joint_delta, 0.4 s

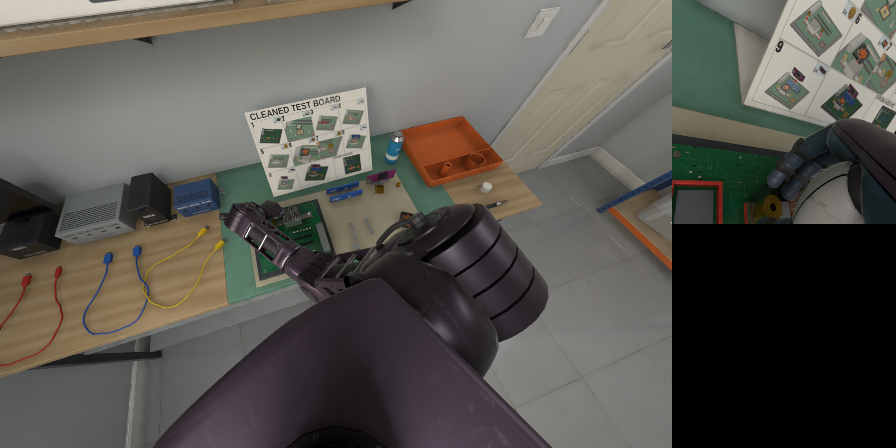R joints 21 -10 -8 69 -42 -81 74, 521 -133 66, 0 0 -100, 48 -88 0, 21, tips 12 23 105, 20 56 106, 5 56 105, -8 35 53, -19 34 48. Torso joints 826. Base. Head -42 62. Camera 99 -45 728, 35 -32 -88, -67 -74 0

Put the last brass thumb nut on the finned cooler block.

R500500500494499505504501t500500500i500500500m500501500r500499501l500500502 T521 B500500500
